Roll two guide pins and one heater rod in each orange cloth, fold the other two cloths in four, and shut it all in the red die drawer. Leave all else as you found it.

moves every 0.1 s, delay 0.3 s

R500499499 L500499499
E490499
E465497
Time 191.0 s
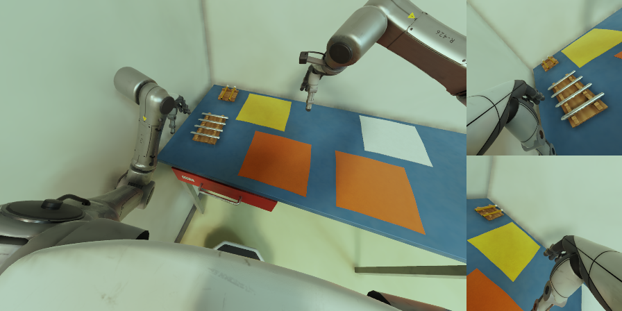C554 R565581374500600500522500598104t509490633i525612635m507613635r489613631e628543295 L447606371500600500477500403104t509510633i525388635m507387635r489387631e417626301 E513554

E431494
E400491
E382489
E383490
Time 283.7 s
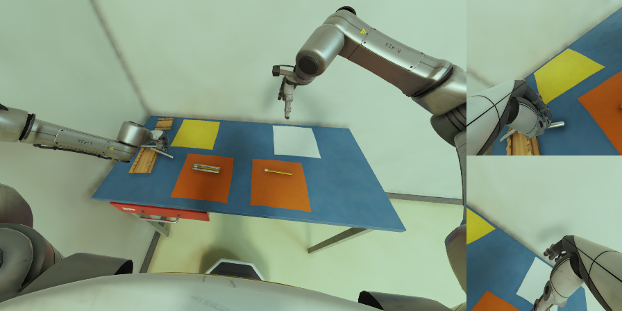C550 R548582379500600500510500599104t509490633i525612635m506613635r489613631e620545308 L418646378500600498495498400000t518451631i525442634m506444633r489445630e370538304 E506550

L554499487500502500500t500496499i500502499m500501499e527508526
L539499490t501488495i499506497m499504498e524504521
L518499495t502485494i498507497m499505498
Lt500495499i499503500m500502500
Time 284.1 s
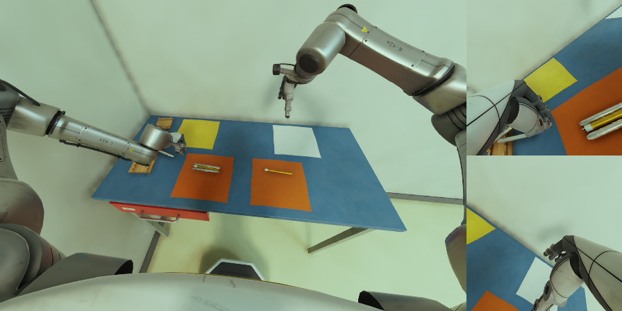C550 R548582379500600500510500599104t509490633i525612635m506613635r489613631e620544308 L440646373500600499493499400000t517456635i525443636m507445635r489445631e378540314 E506550

Lt500498500i500502500
L498499499
L488498504501503502500t500501499i500499499m500497500r500496500
L476497510501506504500t498509500i500492500m500489500r500489500
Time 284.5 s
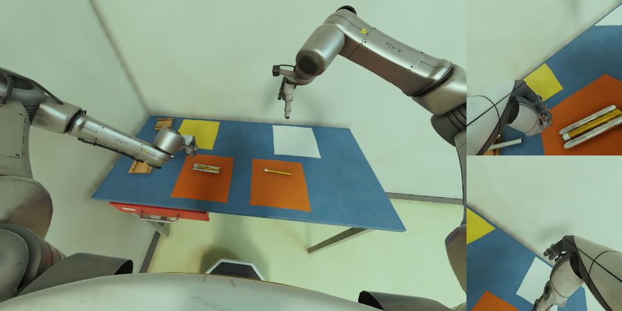C550 R548582379500600500510500599104t509490633i525612635m506613635r489613631e619544308 L451646371499600498492498400000t518453634i524442636m506446635r489445631e383541319 E506550

L469497513501507505500t497515500i500487500m500484501r500485500
L468498512501507505500t498515500i500488500m500486500r500487500e492493492
L469498511501507504500i500492500e495492494
L471497510501507504500e492497492
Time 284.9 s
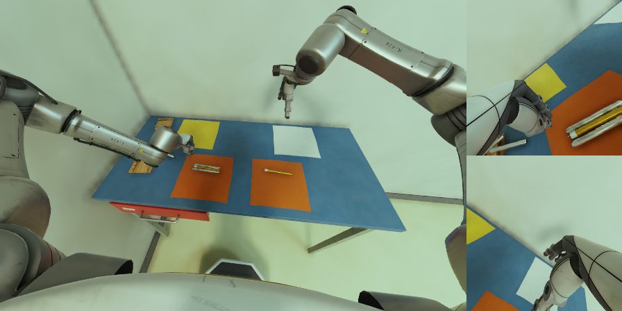C550 R548582379500600500510500599104t509490633i525612635m506613635r489613631e619544308 L445646373497600499488499401000t518455634i525441635m507443635r489441631e381540317 E506550

L473498509501507505500e489503490
L474499508501507505500
L474499508501506504500
L476499507501505504500
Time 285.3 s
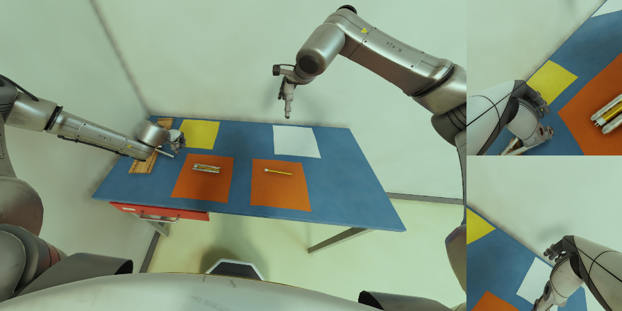C550 R548582379500600500510500599104t509490633i525612635m506613635r489613631e620544308 L432645379490600501477499403025t515470634i525429635m507429635r489428631e377537312 E506550

L477502506
L478504506500501501500
L479506505
L480508505
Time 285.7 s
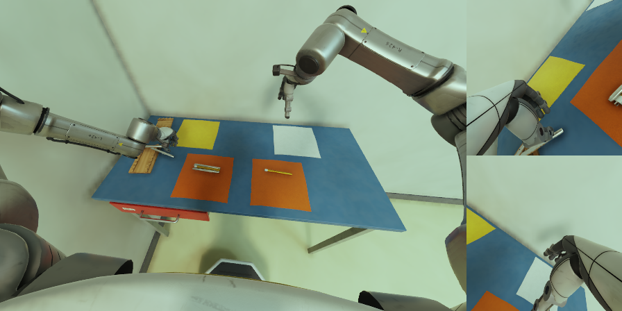C550 R548582379500600500510500599104t509490633i525612635m506613635r489613631e620544308 L421645383484599504468498405026t515470634i525428635m507429635r489428631e374537308 E506550

L481511504
L483510503
L490506501
L497502499
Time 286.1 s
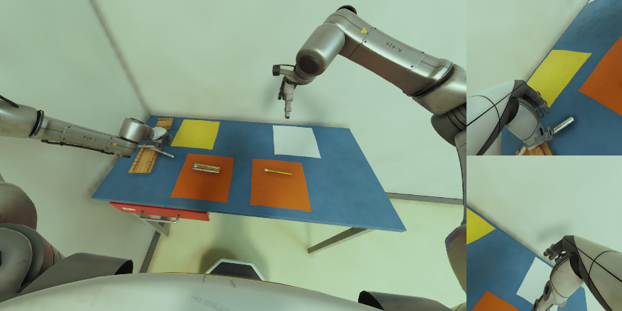C550 R548582379500600500510500599104t509490633i525612635m506613635r489613631e620544308 L411648385484599503467498405026t515470634i525428635m507429635r489428631e371539306 E506550

hold
hold
L501498499
hold
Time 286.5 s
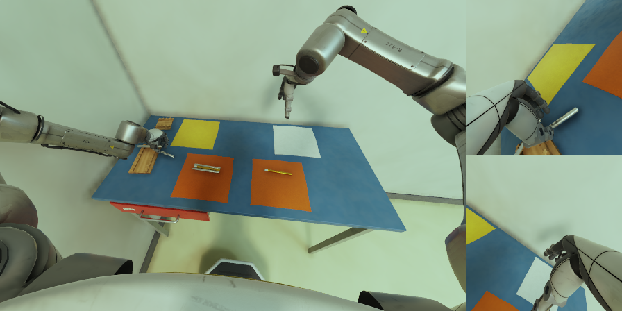C550 R548582379500600500510500599104t509490633i525612635m506613635r489613631e620544308 L406652386484599503468498405026t515470634i525428635m507429635r489428631e370542305 E506550

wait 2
L501498500
hold
L501499499
hold
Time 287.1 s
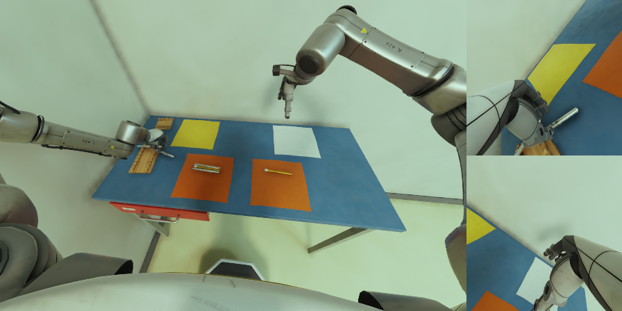C550 R548582379500600500510500599104t509490633i525612635m506613635r489613631e620544308 L406652387483599504468498405026t515470634i525428635m507429635r489428631e370542305 E506550

L501501498t500498500i500503500m500503500r500503500
L501505498i500502500m500501500
L500509498t501492498i499505498m500502499
L500510497t500499500i500501500m500501500
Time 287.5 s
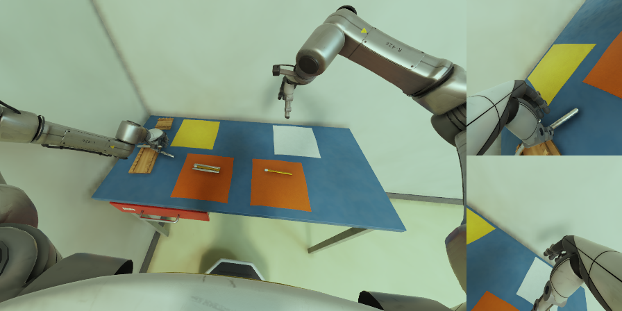C550 R548582379500600500510500599104t509490633i525612635m506613635r489613631e620544308 L406652387483599504468498405026t515470634i525428635m507429635r489428631e370542306 E506550

L501509498t500498500i500502500
L501508498t500493498i500505499m500503499
L501507499t500502501i500499500m500500501e504508505
L501506498t500502501m500500501e504506505
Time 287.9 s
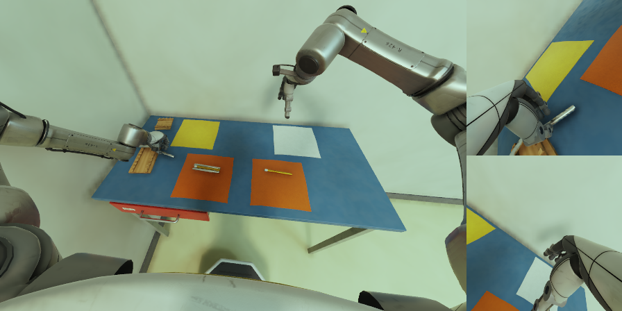C550 R548582379500600500510500599104t509490633i525612635m506613635r489613631e620544308 L406656386483599503468498405018t516466633i525432635m506431635r489431631e370545306 E506550

L501505499t499505502i500496501m500499501e504506505
L501504499
L500502499
hold
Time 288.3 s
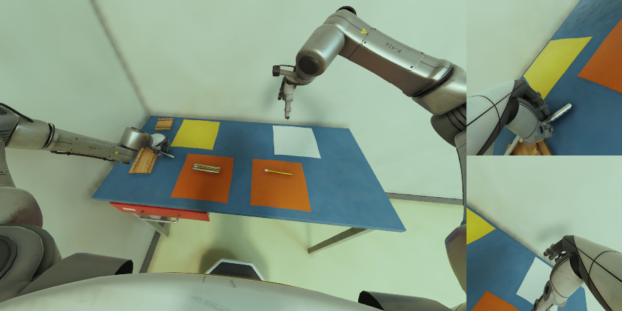C550 R548582379500600500510500599104t509490633i525612635m506613635r489613631e620544308 L406659386483599504468498405019t516467634i525431635m507431636r489431631e371549307 E506550

hold
L501499499
hold
hold
Lt500498500m500502500r500502500
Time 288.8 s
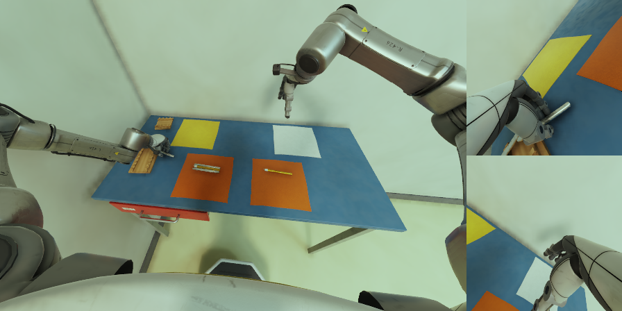C550 R548582379500600500510500599104t509490633i525612635m506613635r489613631e620544308 L406660386483599504468498405020t516467634i525431635m507432636r489431631e371549307 E506550

Lt501494500i500504500m500505500r500505500
Lm500506500r500505500
Lt501495500i500504500m500506500r500505500
Lt501495500i500504500m500506500r500505500
Lt500500499i500504500m500501499r500505500
Li500504500r500500499
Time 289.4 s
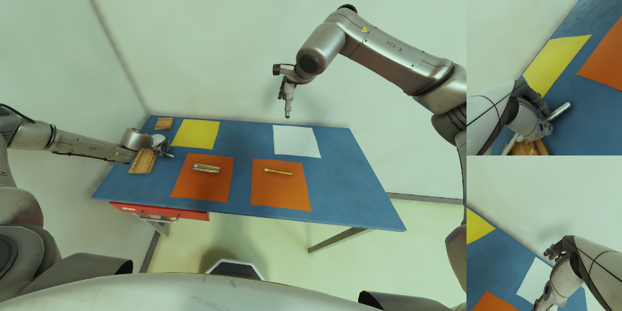C550 R548582379500600500510500599104t509490633i525612635m506613635r489613631e620544308 L406660386483599504468498405011t516463634i525434635m507436636r489436631e371549307 E506550

L501499498t500500499r500499499
Lt501487497i499503499m500505499r500502499
Lt503476492i499508496m500509497r500502499
Lt504469488i498513494m499511496r500503499
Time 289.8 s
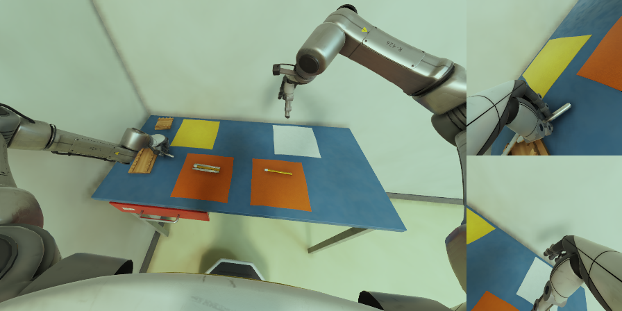C550 R548582379500600500510500599104t509490633i525612635m506613635r489613631e620544308 L406660386483599504467498405010t516464634i525438635m507437635r489438631e371549307 E506550

Lt503472488i498515494m499511495r500504498
Lt503473489
Lt503473489
Lt503473489
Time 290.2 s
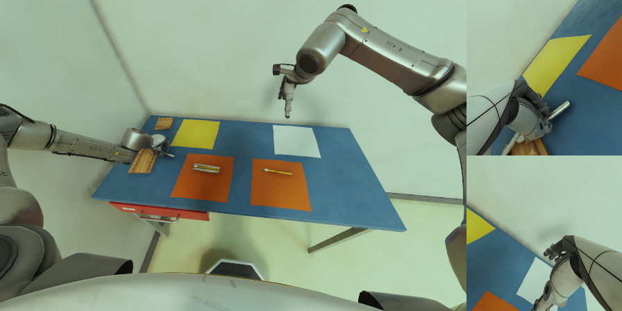C550 R548582379500600500510500599104t509490633i525612635m506613635r489613631e620544308 L406660386483599504467498405006t517460634i525438635m507438636r489437631e371549307 E506550

Lt503473489m499511495
L500495499t503473489
L499492499t503473489
L500488499t503473489m500512495r500503499
L501485499t502473489
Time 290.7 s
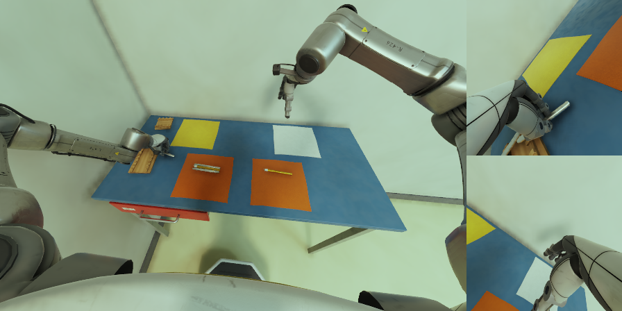C550 R548582379500600500510500599104t509490633i525612635m506613635r489613631e620544308 L406660386483599504467498405006t517460634i525438635m506438636r489438631e371549306 E506550

L505482498t502473489
L510481497t502473488
L519484494t502473488
L529486491t502473488
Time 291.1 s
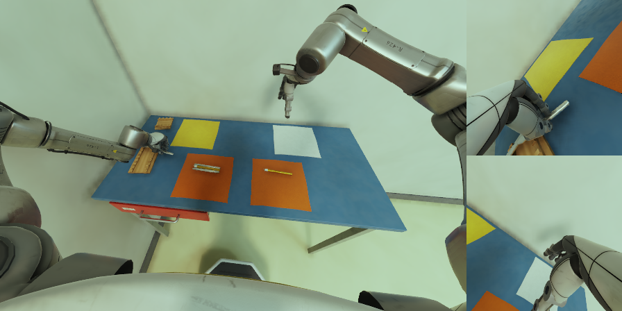C550 R548582379500600500510500599104t509490633i525612635m506613635r489613631e620544308 L406655386483599504468498405006t517460634i525438635m507438636r489439630e371544306 E506550

L534490490t502473489m499512494e511493512
L534495490499499499500t502473489e513497514
L536498490499498498500t502473489e513501514
L538499489t502473489r500502500e516504516
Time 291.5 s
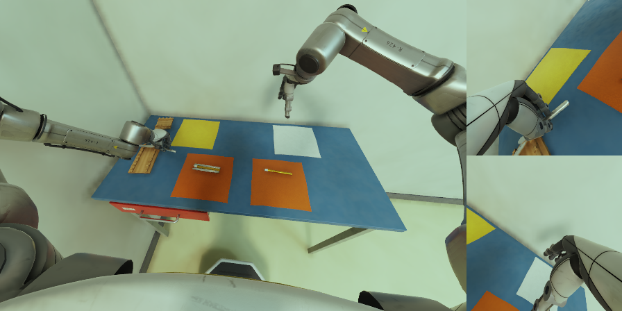C550 R548582379500600500510500599104t509490633i525612635m506613635r489613631e620544308 L413650385484599504468498405006t517460634i525438635m507438636r489439631e372541307 E506550

L541498489500499498500t502473489e516504516
L542499488500498498500t502473489e518507517
L544499487500498498500t502473489r500503499e522508519
L546499486500498498500t502473489e524507520
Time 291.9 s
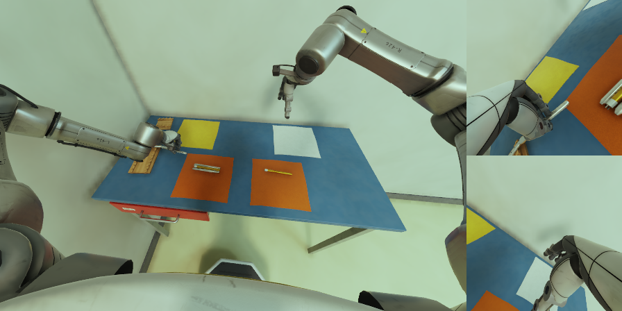C550 R548582379500600500510500599104t509490633i525612635m506613635r489613631e620544308 L428649381485599502469498405006t517460634i525438635m506439636r489439631e376541312 E506550

L548498486t502473489
L549498486499498499500t502473489
L550498486499498498500t502473489e531509521
L551499485500498498500t502473489e534510522
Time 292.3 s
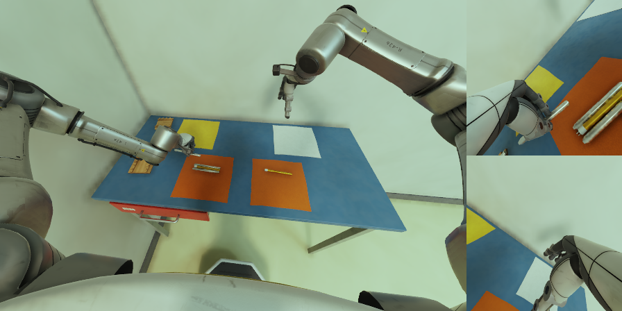C550 R548582379500600500510500599104t509490633i525612635m506613635r489613631e620544308 L447649376488599502472499404006t517460634i525438635m506439636r489439631e384543319 E506550

L551499486500498498500t502473489e537511521
L551500485t502473489e540511520
L552498485500499498500t502473489e539511517
L552499485500498498500t502473489m499512493e543512516
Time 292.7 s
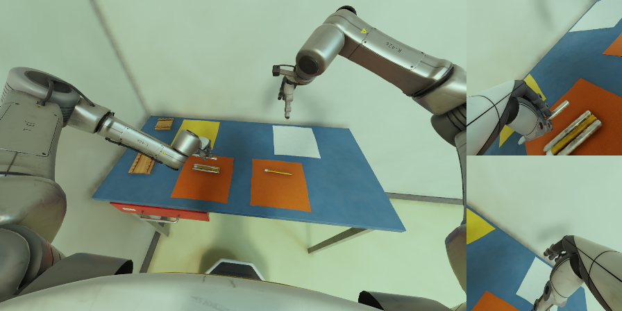C550 R548582379500600500510500599104t509490633i525612635m506613635r489613631e620544308 L468650370490600501475498403006t517460634i525438635m506439636r489439631e396547327 E506550

L550499486500498498500t502473489e544510514
L550499486500498498500t502473489
L549499485500498498500t502473489
L548499486500498498500t501473489m500512494r500501500e542512506
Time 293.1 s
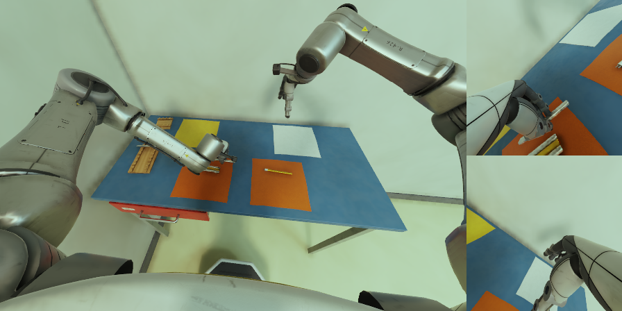C550 R548581379500600500510500599104t509490633i525612635m506613635r489613631e619544308 L490649364493600500478498403006t517460634i525438635m506439636r489439631e413551335 E506550

L546499486500498498500t501473489e542510504
L545499487500499498500t501473489e542509502
L543499487500499498500t501473489r500502499e539510500
L541498488500498498500t501473489e536508499
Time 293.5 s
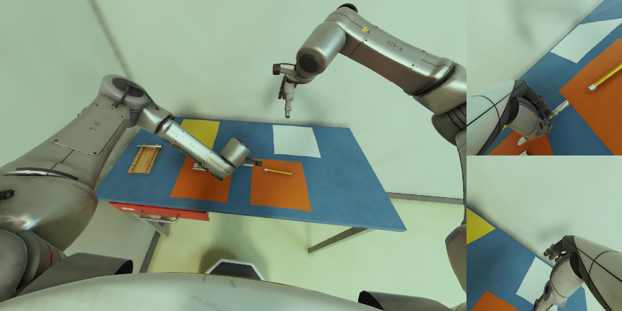C550 R548582379500600500510500599104t509490633i525612635m506613635r489613631e619544308 L512650359495600499481498402006t517460634i525438635m506439635r489440631e431556339 E506550

L537499489500498498500t501473489e535509497
L535499489500498498500t501473489e531508496
L532500490500498498500t501473489e529507495
L530501490t501473489r500501500
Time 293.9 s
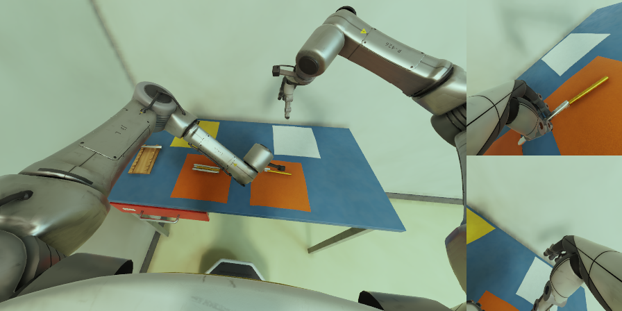C550 R548582379500600500510500599104t509490633i525612635m506613635r489613631e619544308 L531650354497600499483498401006t517460634i525438635m506439636r489440631e448560339 E506550

L529503491500499499500t501473489
L528509491t501473489
L523513492t501473489r500502499
L518514494t501473489
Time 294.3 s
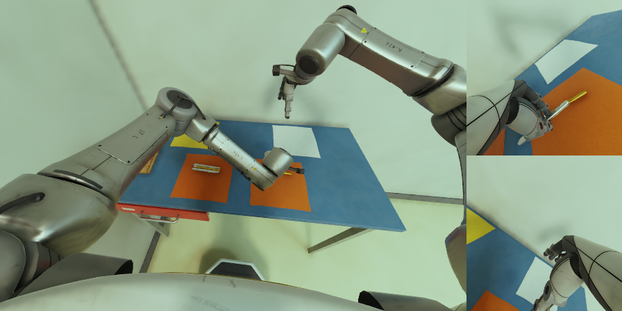C550 R548582379500600500510500599104t509490633i525612635m506613635r489613631e619544308 L545651350499600498486498401006t517460634i525438635m506439636r489440631e461563337 E506550

L509512497t501473489m500513493e512510494
L502510498t501473489r500501500e506507496
L499508499t500473489e501505498
L498507499t500473489
